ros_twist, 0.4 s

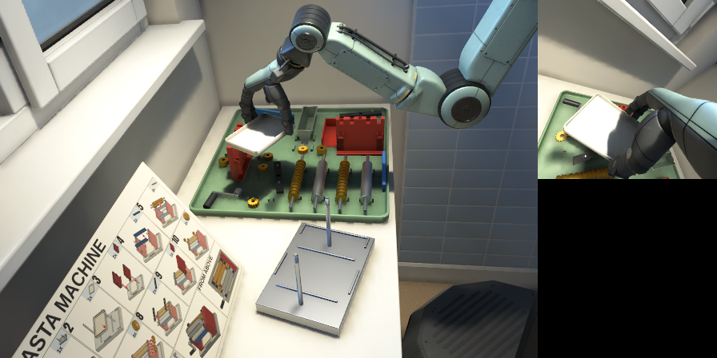R 472 411 169, 0 -1 -100, 97 26 -1, 93, tips 20 0 149, 31 113 150, 8 113 150, -14 52 67. Base. Camera -371 912 720, 70 -40 -59, -56 -82 -11

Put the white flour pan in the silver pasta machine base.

twist: {linear: {x: -0.171, y: 0.081, z: 0.020}, angular: {x: 0.01, y: 0.01, z: 1.05}}
gripper: {position: 0.079}
thumb: {thumb_x: 0.000, thumb_y: 0.000, thumb_z: 0.000}
index: {index_x: 0.000, index_y: 0.000, index_z: 0.000}
middle: {middle_x: 0.000, middle_y: 0.000, middle_z: 0.000}
ring: {ring_x: 0.000, ring_y: 0.000, ring_z: 0.000}
cmd_vel: {linear: {x: 0.000, y: 0.000}, angular: {z: 0.000}}
